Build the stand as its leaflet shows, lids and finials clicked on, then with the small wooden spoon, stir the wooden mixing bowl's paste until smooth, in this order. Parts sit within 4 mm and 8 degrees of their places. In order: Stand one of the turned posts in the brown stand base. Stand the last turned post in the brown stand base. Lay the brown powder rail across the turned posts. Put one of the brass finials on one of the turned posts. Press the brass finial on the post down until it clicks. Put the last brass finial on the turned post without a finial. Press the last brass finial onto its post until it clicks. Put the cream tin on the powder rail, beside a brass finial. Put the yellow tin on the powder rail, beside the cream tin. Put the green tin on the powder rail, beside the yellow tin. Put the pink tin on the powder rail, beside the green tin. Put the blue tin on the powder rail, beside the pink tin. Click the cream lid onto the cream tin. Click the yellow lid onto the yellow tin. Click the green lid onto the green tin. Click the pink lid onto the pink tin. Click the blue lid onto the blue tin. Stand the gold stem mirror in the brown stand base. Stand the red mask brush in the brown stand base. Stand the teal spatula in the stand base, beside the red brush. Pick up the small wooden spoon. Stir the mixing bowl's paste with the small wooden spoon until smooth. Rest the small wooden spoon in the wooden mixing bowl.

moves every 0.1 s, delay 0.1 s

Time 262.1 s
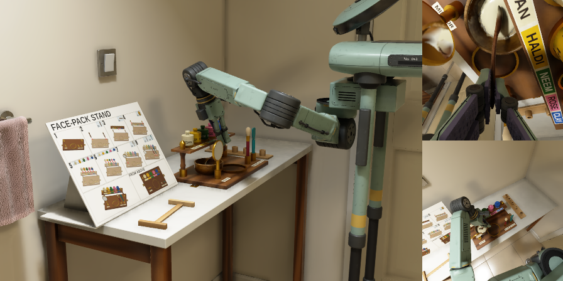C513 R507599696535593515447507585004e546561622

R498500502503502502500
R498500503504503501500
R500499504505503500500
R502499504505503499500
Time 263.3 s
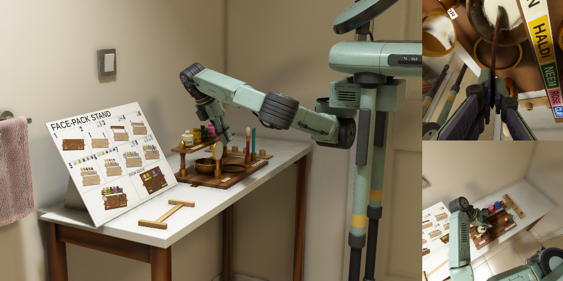C513 R510598696542590515445512582004e545560623

R493503498499502507500e504495499
R495501500502503506500
R500495504505503501500
R504488506507503497500
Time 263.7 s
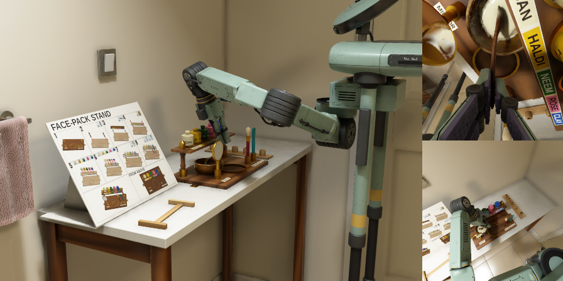C513 R508599696536592515447507584004e547560623

R505484505506502495500
R504485503503501495500
R502489501501500497500
hold
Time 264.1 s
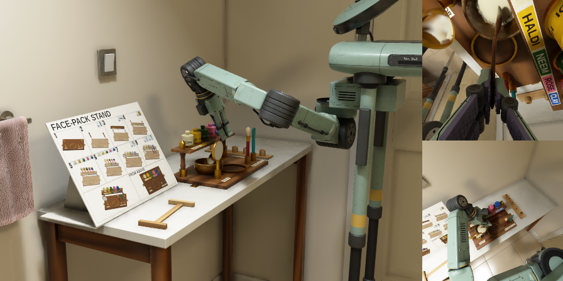C513 R509593698541589519449506586004e546560623

hold
hold
hold
hold
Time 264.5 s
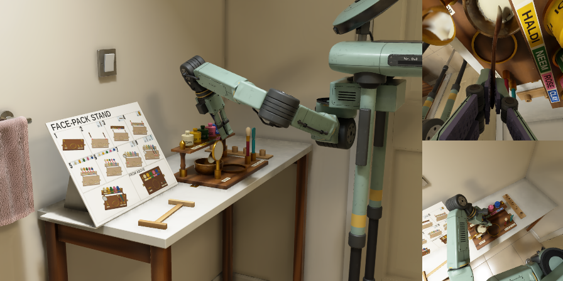C513 R509592698542589519448506585004e546560623

hold
hold
hold
hold
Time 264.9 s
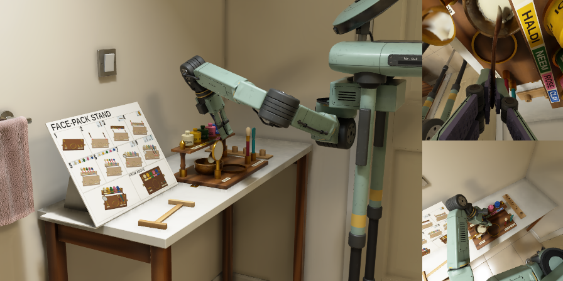C513 R509592698542589519448506585004e546560623

hold
hold
R495514498498500505500
R491526495495499509500
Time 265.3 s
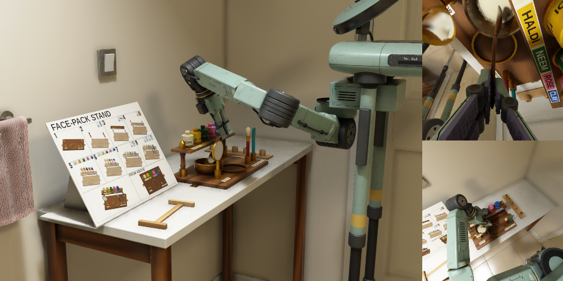C513 R509594697540590518448505585004e546560623

R496523492491496503500e504495499
R503509491489492496500
R500503493492495499500
R493504495497500506500
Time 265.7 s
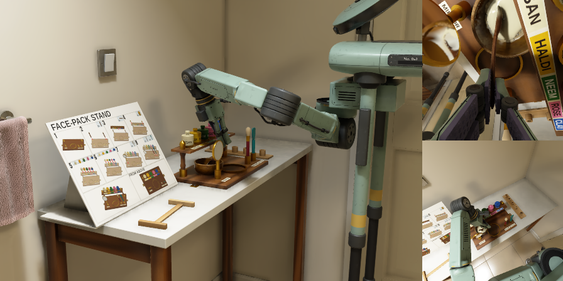C513 R508600694537592510442515580004e547558624

R490504500503505509500
R490502505507507509500
R494500510510509506500
R498499513512509503500
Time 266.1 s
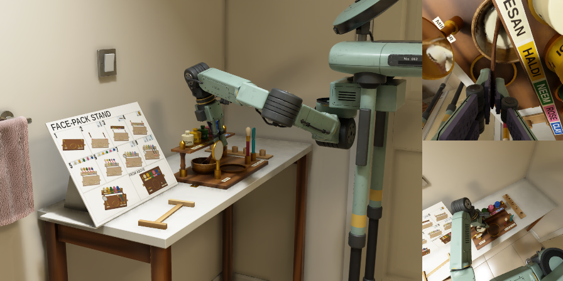C513 R504601696528595514449502586004e547561622

R503498512513508499500
R507496511512506496500
R511494506509504491500
R514493502505501486500
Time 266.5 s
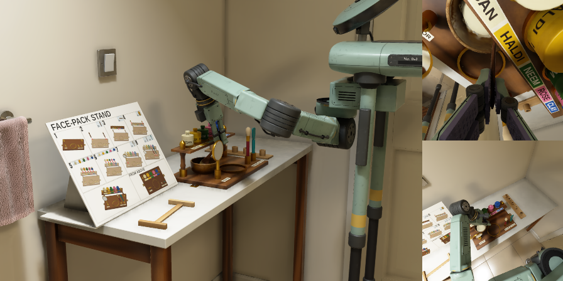C513 R507600700534590526457490590004e546568620

R513494497497495484500
R510496494489491485500e497485508
R506499491483489490500e499474511
R502502488480489495500
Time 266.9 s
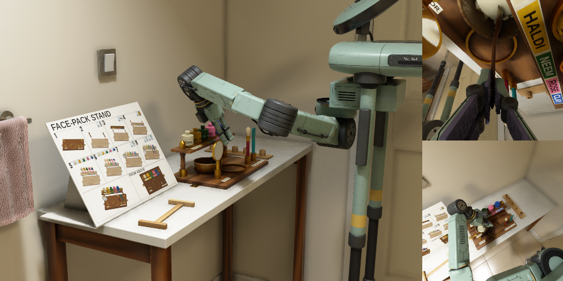C513 R511598698549585521447509584004e545563623

R497505488483493504500
R492507489488498510500
R489506493495502513500
R486505497501505513500
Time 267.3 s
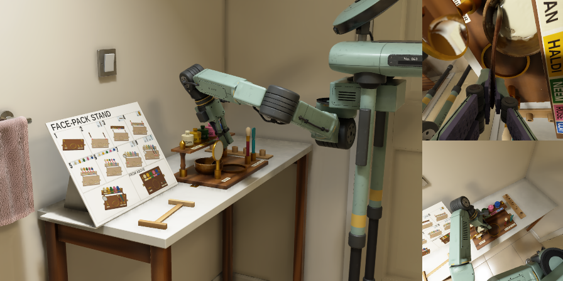C513 R509600694539592508441518579004e546557624

R487503502506507512500
R489502507508508510500
R494501510510509506500
R498499512512509503500
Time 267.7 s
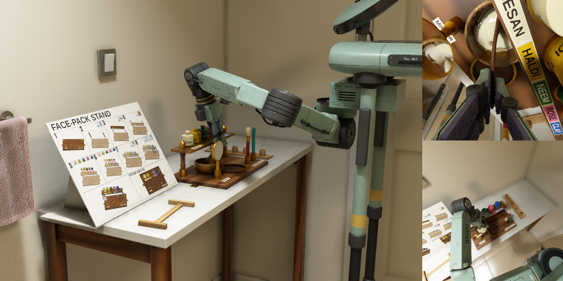C513 R504601696528595514449502586004e547561622

R504497511512507499500
R509496509510505495500
R511494504505501491500
R511493500500498489500e498497503
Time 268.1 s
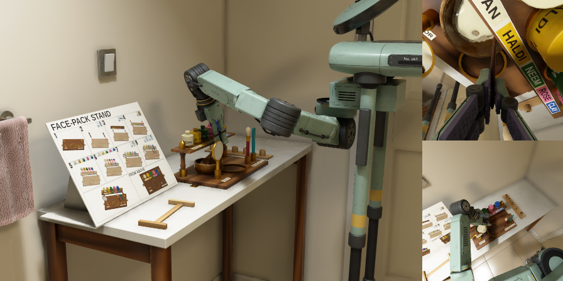C513 R507600699534591525455493589004e546567620

R509494497495495489500e498490505
R507497495492493491500e499487506
R503500493490493495500
R500502493489494498500
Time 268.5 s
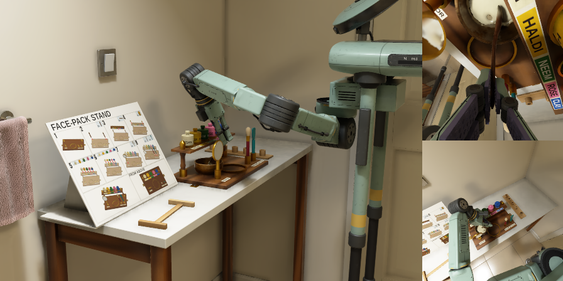C513 R510598697543588519447507585004e546562622

R497502494491496502500
R495503495494499506500
R494503497498501508500
R494502500501503507500
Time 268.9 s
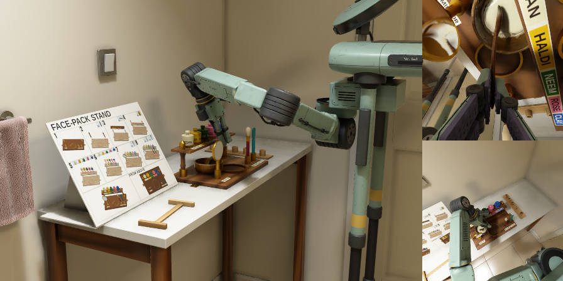C513 R508599696537592512445511582004e547559623

R495502502504504505500
R497501503505504503500
R499500503505503502500
R500498504504502500500
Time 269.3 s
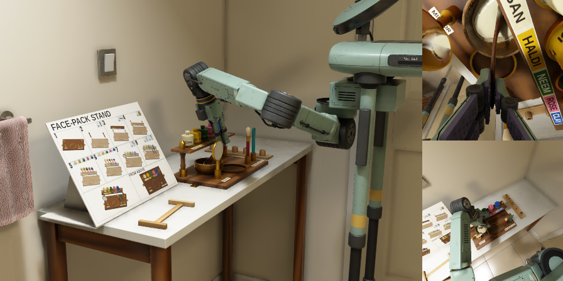C513 R507600696533593516448503586004e547561622

R504493503502500496500
R507487502501499493500
R507483501501499493500
R505484501501500495500
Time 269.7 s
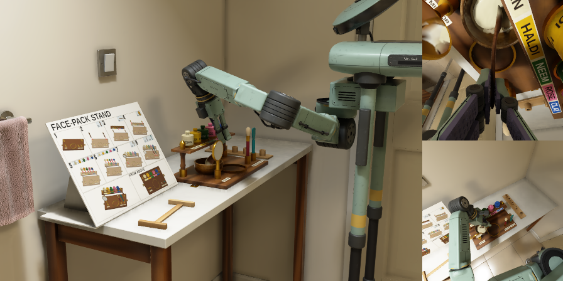C513 R509595697539590519448505585004e546561623

R502490501501500497500
hold
hold
hold
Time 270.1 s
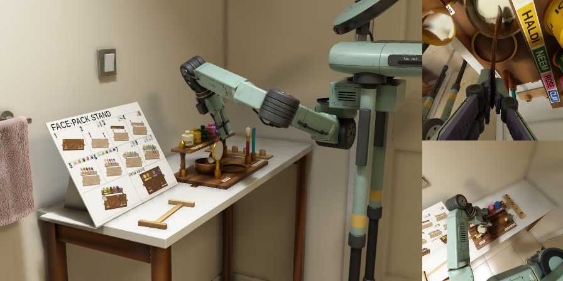C513 R509593698542589519448506585004e546560623

hold
hold
hold
hold
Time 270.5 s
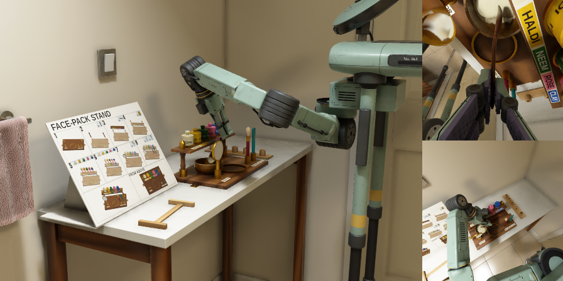C513 R509593698542589519448506585004e546560623

hold
hold
hold
hold
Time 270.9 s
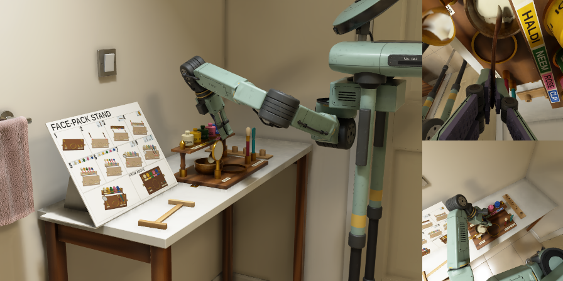C513 R509593698542589519448506585004e546560623

R495513497497500505500e504497498
R491525496496500509500
R499519499500500501500
R508504505506501491500
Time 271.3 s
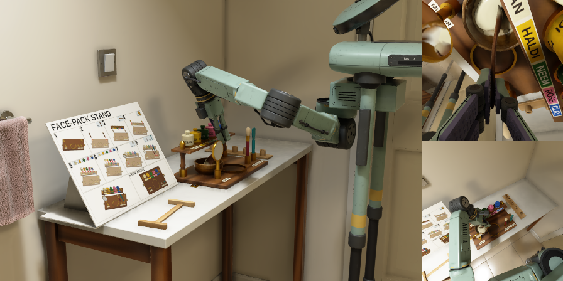C513 R508599697537591517448505585004e546561622

R507497508511505493500
R500500509514508502500
R492503506509507510500
R487506502501503513500
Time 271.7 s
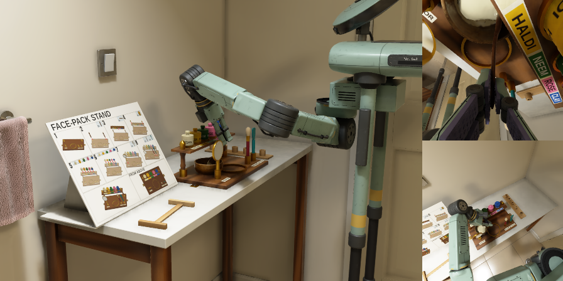C513 R508599700539588527456492589004e545568620

R487506496494498512500
R490505491490495508500
R495503488488492503500
R499502489487491499500e503479506
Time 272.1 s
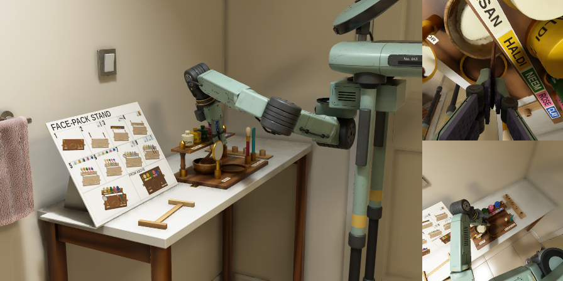C513 R504601697528594518452497587004e547563621

R504501489488491496500e503480506
R508499491490492493500
R511497496494493491500
R511495501498495489500
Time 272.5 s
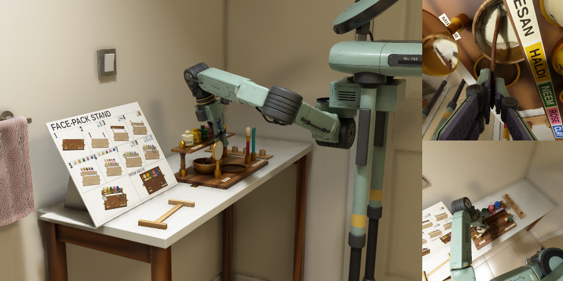C513 R507601694534594509442514580004e547557623

R510493505504499490500
R507493508508502493500
R503495509511505497500
R499497509511507502500
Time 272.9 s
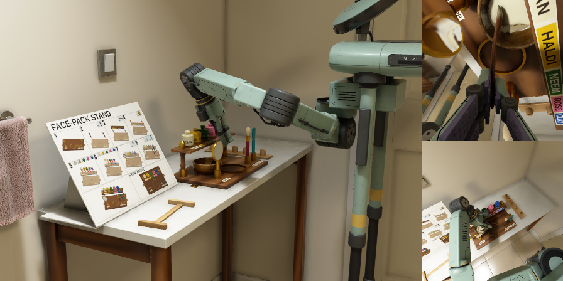C513 R510598696543589516445512583004e545561623

R496500506509507505500
R495502504506505507500
R494503501503503507500
R495503499499501506500
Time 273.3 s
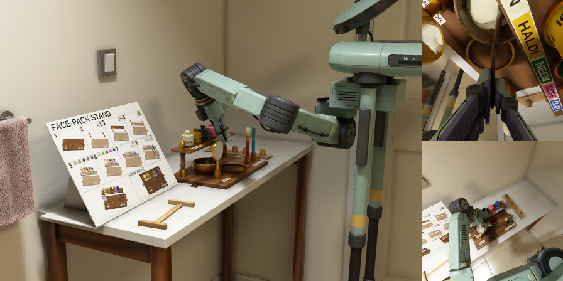C513 R508599698538590521451500587004e546564621

R496502497496499504500
R498501496496498502500
R499501497497498501500
hold
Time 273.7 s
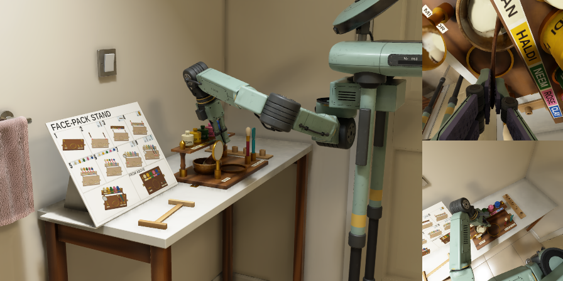C513 R507599697534592518449502586004e546562621

hold
hold
hold
hold
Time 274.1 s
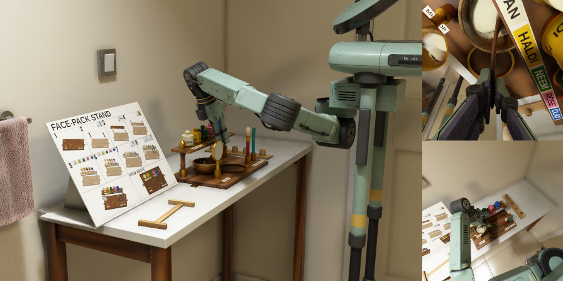C513 R507599697534593517449502586004e546562622

hold
hold
hold
hold
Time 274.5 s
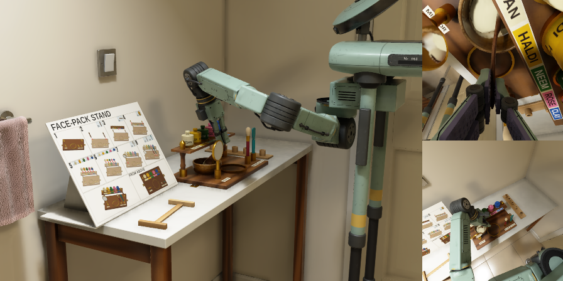C513 R507599697534593517449502586004e546562622

hold
hold
hold
hold
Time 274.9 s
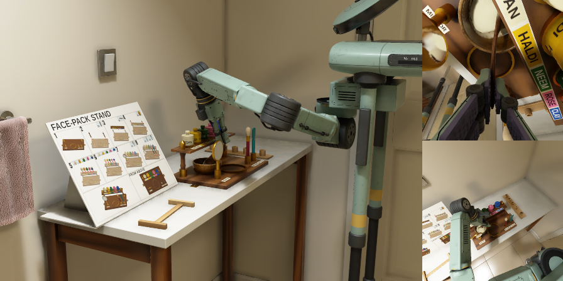C513 R507599697534593517449502586004e546562622

hold
hold
hold
hold
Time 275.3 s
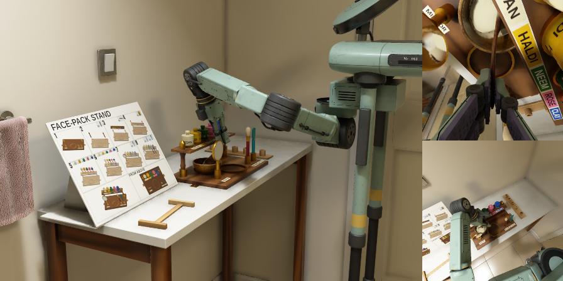C513 R507599697534593517449502586004e546562622

hold
hold
hold
hold
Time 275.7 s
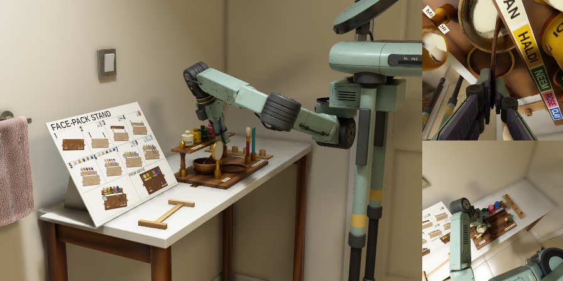C513 R507599697534593517449502586004e546562622

hold
hold
hold
hold
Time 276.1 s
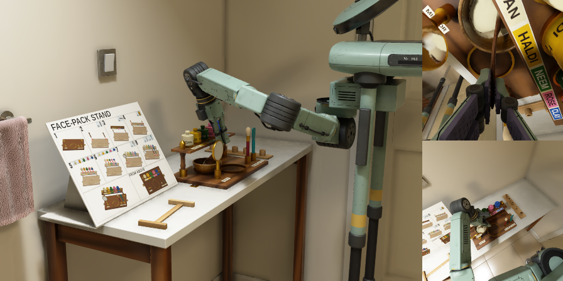C513 R507599697534593517449502586004e546562622

hold
hold
hold
hold
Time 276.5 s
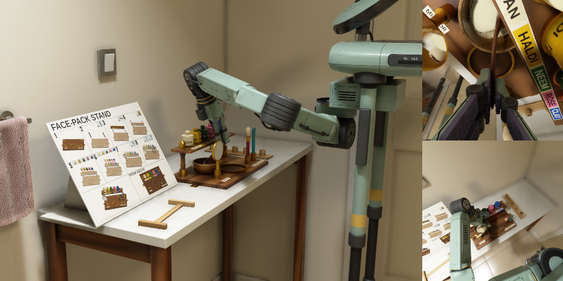C513 R507599697534593517449502586004e546562622

hold
hold
hold
hold
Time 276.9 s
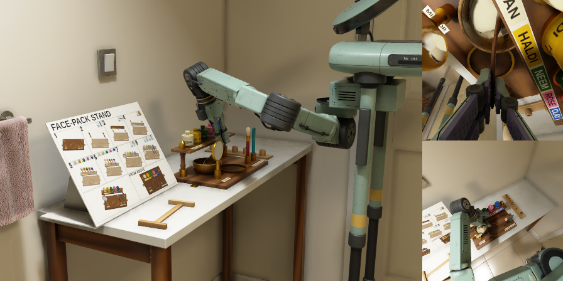C513 R507599697534593517449502586004e546562622

hold
hold
hold
hold
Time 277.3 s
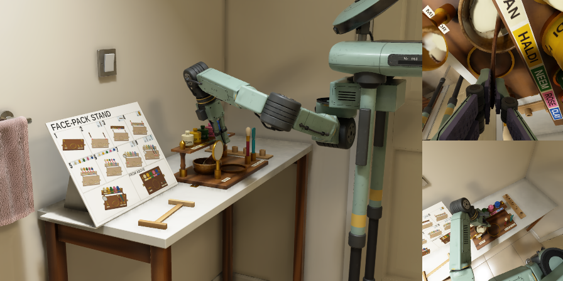C513 R507599697534593517449502586004e546562622

hold
hold
hold
hold
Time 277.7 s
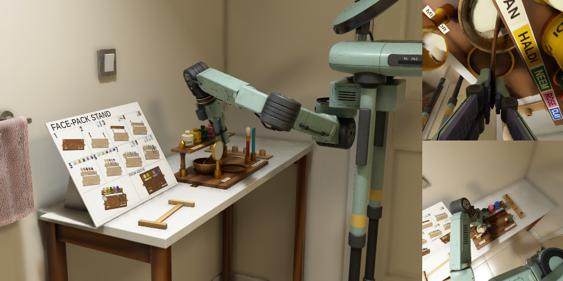C513 R507599697534593517449502586004e546562622

hold
hold
hold
hold
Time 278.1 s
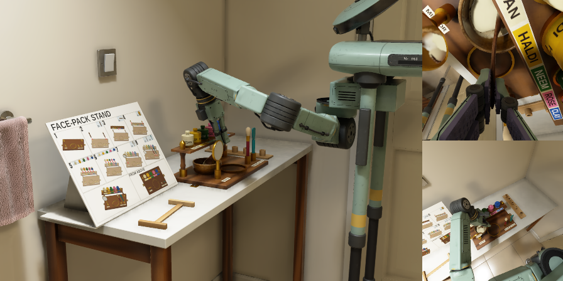C513 R507599697534593517449502586004e546562622

hold
hold
hold
hold
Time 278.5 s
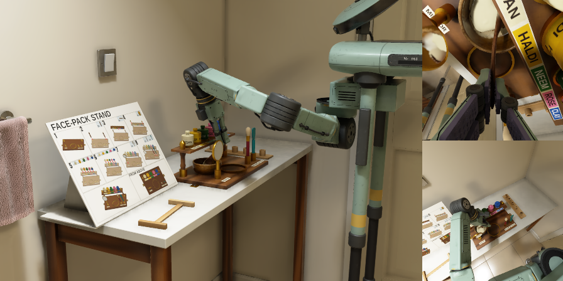C513 R507599697534593517449502586004e546562622

hold
hold
hold
hold
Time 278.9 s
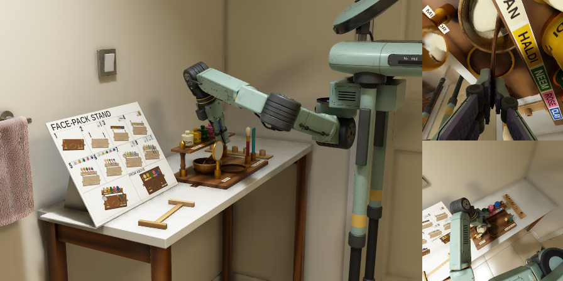C513 R507599697534593517449502586004e546562622

hold
hold
hold
hold
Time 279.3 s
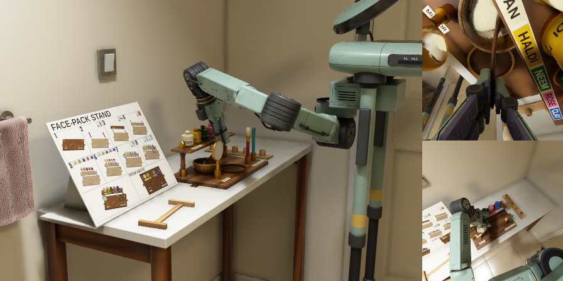C513 R507599697534593517449502586004e546562622

hold
hold
hold
R503502501497505503500e501494502
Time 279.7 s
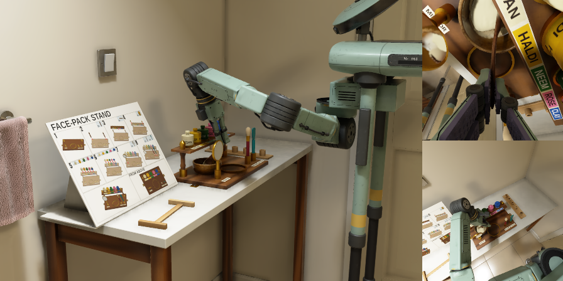C513 R507599697534593517449502586004e546562622

R505505501495509507500
R507506501493511508500
R507506500493511508500
R507506499493512508500
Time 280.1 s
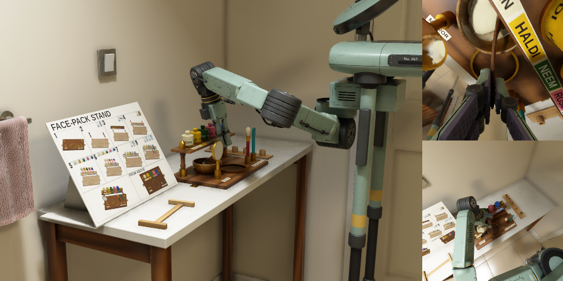C513 R510602697526597505461505592004e547559623

R506507499493512509500
R506507499493512509500
R506507499493511508500
R505507498493511508500
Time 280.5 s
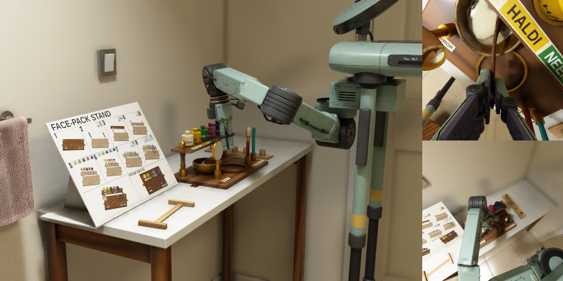C513 R512605697513599492476511597004e547557623

R505507497493512508500
R505507497493512508500e505492500
R505507497493512509500
R504507497493511509500
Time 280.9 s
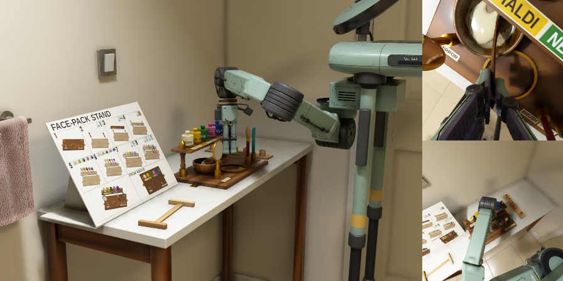C513 R514608696499598481491519598004e549554624

R503507496494511508500
R503507496494511508500
R503507496494511508500
R502504497495507505500
